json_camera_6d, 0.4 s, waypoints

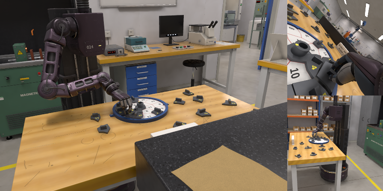R -80 75 1063, 24 96 16, 77 -9 -63, 7, tips 13 28 105, 20 48 106, 5 48 106, -8 34 56, -18 33 50. Base. Camera 497, -3 -93 -36
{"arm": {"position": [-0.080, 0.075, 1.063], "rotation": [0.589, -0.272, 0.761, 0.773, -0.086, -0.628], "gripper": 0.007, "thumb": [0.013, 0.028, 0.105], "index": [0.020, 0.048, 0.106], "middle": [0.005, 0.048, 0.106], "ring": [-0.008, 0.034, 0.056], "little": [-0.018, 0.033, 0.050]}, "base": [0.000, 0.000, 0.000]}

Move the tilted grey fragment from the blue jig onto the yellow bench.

{"arm": {"position": [-0.081, 0.072, 1.063], "rotation": [0.588, -0.272, 0.761, 0.773, -0.086, -0.628], "gripper": 0.000, "thumb": [0.014, 0.041, 0.100], "index": [0.019, 0.041, 0.103], "middle": [0.005, 0.043, 0.103], "ring": [-0.008, 0.034, 0.052], "little": [-0.017, 0.033, 0.047]}, "base": [0.000, 0.000, 0.000]}
